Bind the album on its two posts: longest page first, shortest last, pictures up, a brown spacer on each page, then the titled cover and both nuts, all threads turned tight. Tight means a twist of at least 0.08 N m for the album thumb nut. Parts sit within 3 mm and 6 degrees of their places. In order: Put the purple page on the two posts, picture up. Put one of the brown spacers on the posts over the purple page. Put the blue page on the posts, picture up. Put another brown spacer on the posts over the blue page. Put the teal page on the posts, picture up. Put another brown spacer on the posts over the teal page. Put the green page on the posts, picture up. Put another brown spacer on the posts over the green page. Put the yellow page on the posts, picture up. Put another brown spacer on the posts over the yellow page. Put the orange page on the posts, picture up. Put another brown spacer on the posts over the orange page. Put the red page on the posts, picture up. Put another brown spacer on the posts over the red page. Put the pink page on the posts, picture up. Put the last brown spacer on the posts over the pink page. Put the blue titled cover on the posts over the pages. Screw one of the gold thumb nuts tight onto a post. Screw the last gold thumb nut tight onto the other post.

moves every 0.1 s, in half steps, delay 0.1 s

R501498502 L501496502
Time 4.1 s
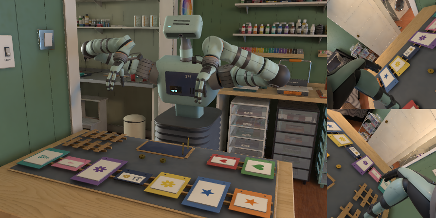C514 R448553563500600500461500408081t513490603i518589604m503590605e403517636 L533552508500600500539500592081t513510603i518411604m503410605e612535537

B503503500
B510511500
B520522500
B529532500
R509498488 L509506488 B536539500
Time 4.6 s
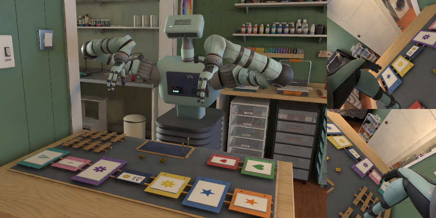C514 R452553553500600500461500408081t513490603i518589604m503590605e408517624 L537551498500600500539500592081t513510603i518411604m503410605e616535526

B539542500
B539543500
B537540500
B532535500
B525527501
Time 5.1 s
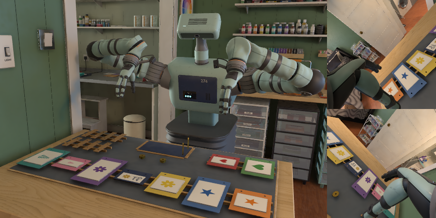C514 R465553524500600500461500408081t513490603i518589604m503590605e420517598 L550552469500600500540500592081t513510603i518411604m503410605e629535499

B516517500
hold
hold
hold
hold
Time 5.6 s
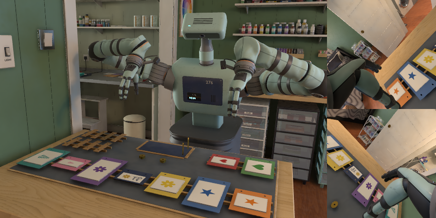C514 R467552520500600500461500408081t513490603i518589604m503590605e422517593 L552551465500600500540500592081t513510603i518411604m503410605e631534494

hold
hold
hold
hold
hold
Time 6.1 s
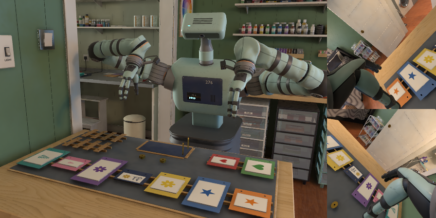C514 R467553519500600500461500408081t513490603i518589604m503590605e422517593 L552552464500600500539500592081t513510603i518411604m503410605e631535494

R501488504 L501488504e504482505
R502472503e504480502 L502472503e508448514
R504458505498500501500e506468505 L502454506498500501500e507430520
R502454506e506464505 L502452506e503436518
R500458503e505464504 L501458504e501446514
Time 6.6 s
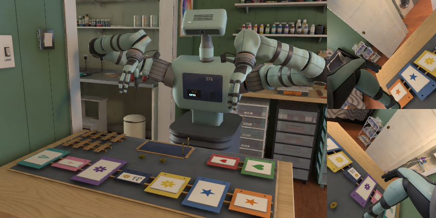C514 R468546520500600499461499408081t513490603i518589604m503590605e423512594 L552545465500600500539501592081t513510603i518411604m503410605e633525497

R499470498e507462502 L500470500e498452514
R500488497502500499500e504474499 L499488496502500499500e499464508
R499498498
R499500498 L499502498
hold
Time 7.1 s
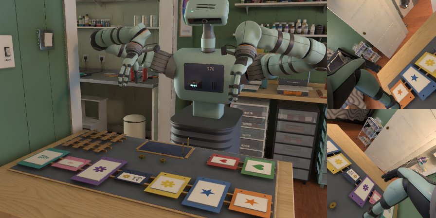C514 R467542519500600500461500408081t513490603i518589604m503590605e424505595 L552541464500600500539499592081t513510603i518411604m503410605e633514500

hold
hold
Rt500499500i500502500
Rt500493497i500508496m500505498
Rt500486493i500516491m500512493
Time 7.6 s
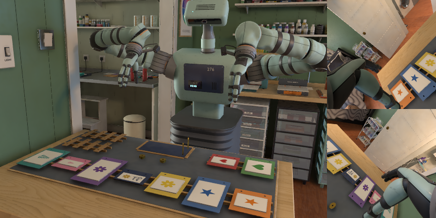C514 R467541519500600500461500408081t513489603i518590604m503590605e424505595 L552541464500600500539500592081t513510603i518411604m503410605e633514500

Rt499484490i500517489m500514491
Rt500486489i500516488m500513490
Rm500511492
Rt500496495m500507494
hold
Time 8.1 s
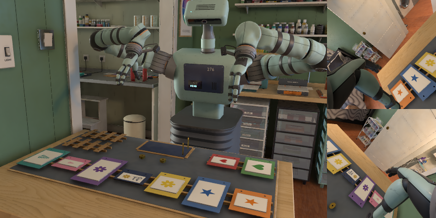C514 R467542519500600500461500408081t512470591i518609592m503608593e424505595 L552541464500600500539500592081t513510603i518411604m503410605e633514500

Rt500499499
R500500500502502499500
R497508490506508495500
R493524475511520489500
R487546460518534484500e516506448
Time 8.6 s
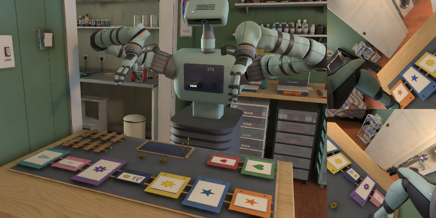C514 R467543517503600503456505410081t512469589i518610590m503610591e425505593 L552541464500600500539500592081t513510603i518411604m503410605e633514500

R483566448524546482500e523508432
R477582440529558485500e532514417
R469598440531570491500e544518406
R463604445528578501500e556522402
R455600451524582512500e565522405
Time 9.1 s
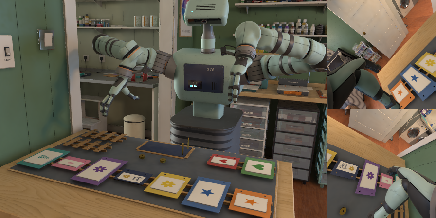C514 R461566503524595522420532449081t512469589i518610590m503610591e432508574 L552541464500600500539500592081t513510603i518411604m503410605e633514500

R451586459517580522500e573522411
R450566465508576534500e578528418
R453540468499568538500e577528429
R458520472494556538500e569528445
R466504476490544533500e561520458
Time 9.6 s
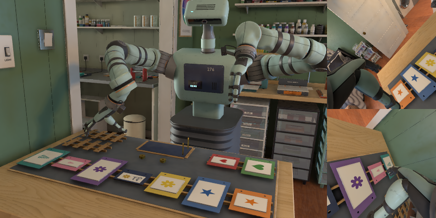C514 R447585490512598516403509522081t512469589i518610590m503610591e454516549 L552541464500600500539500592081t513510603i518411604m503410605e633514500

R477496483488532527500
R487492490492518519500
R495494496496508508500
hold
R500498503498500501500
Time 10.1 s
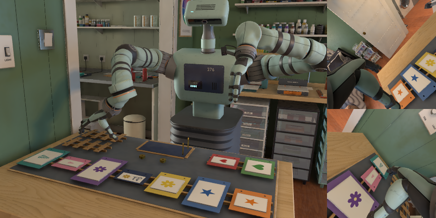C514 R443585487501600509407498538081t512469589i518610590m503610591e461517545 L552541464500600500539500592081t513510603i518411604m503410605e633514500

hold
Rt500501501i500497502m500499501
R501506504t500504504i500494505m500495504
R499520506
R499544506t500504504m500496504
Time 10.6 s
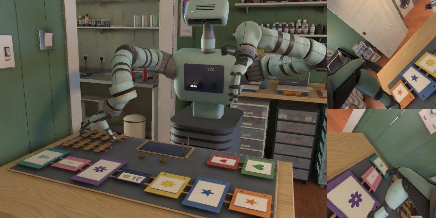C514 R443587487501600509407497538081t512472592i518606594m503607594e461519545 L552541464500600500539500592081t513510603i518411604m503410605e633514500

R499568506t500501501i500497501m500501500
R500580503t500506503i500493503m500498501
R501582504t500500499i500500499m500499501
R499564506t500502501i500498501m500497501
R499540506t500496497i500504498m500500501
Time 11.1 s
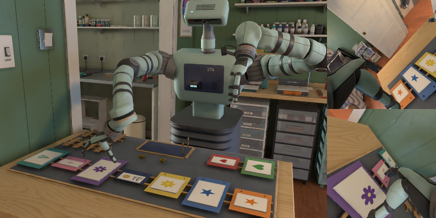C514 R443607487501600509407497538081t512475594i518602596m503605596e463534543 L552541464500600500539500592081t513510603i518411604m503410605e633514500

R501520504t501500500i500501500m500499500
Rt500508504i500495502m500496501
R501498504500498500500t501515508i500490505m500493502
hold
Rt500493496i500506497m500504499
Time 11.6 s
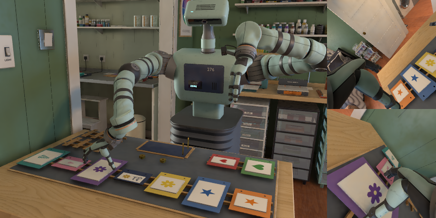C514 R443610487501600509407497537081t513486600i518595599m503599598e464536543 L552541464500600500539500592081t513510603i518411604m503410605e633514500

R499500506t499489494
R500506507499502498500
R502510509498502497500
R500510507498500497500
R499506506
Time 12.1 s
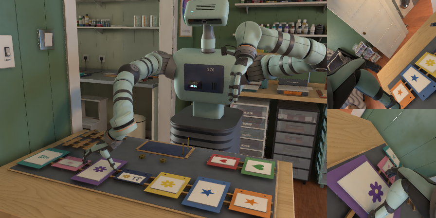C514 R443613488502600508407499537081t512475594i518603595m503604596e463537544 L552541464500600500539500592081t513510603i518411604m503410605e633514500

R499500506499500498500
hold
hold
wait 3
R500494507
hold
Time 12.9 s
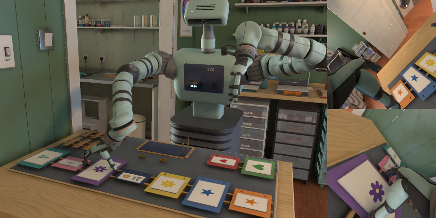C514 R443613488503600508407500537081t512475594i518603595m503604596e462537544 L552541464500600500539500592081t513510603i518411604m503410605e633514500

hold
hold
R501498504
R501500504
R498502504
R500504503
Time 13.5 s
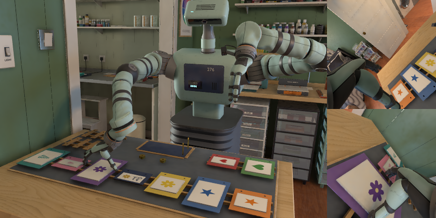C514 R443614489503600508407500537081t512475594i518603595m503604596e462537544 L552541464500600500539500592081t513510603i518411604m503410605e633514500

R501504504
R501504504
R498502504
R500502503
R501502504
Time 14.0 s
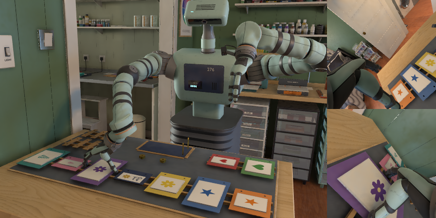C514 R443615488503600508407500537081t512475594i518603595m503604596e462538544 L552541464500600500539500592081t513510603i518411604m503410605e633514500

R501502504
R498502504
R500504503
R501504504
R501504504
